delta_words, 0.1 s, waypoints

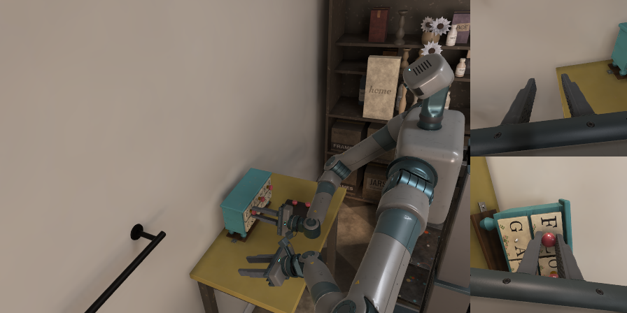R -28 1050 1185, -88 0 48, 13 -96 23, 25. L -68 969 823, -79 43 44, 49 0 87, 48. Base. Camera 1199, -6 53 84, 99 11 0

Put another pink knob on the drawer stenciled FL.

R right 0 tipnear 11 tipleft 6 close 7 L away 1 B500500500
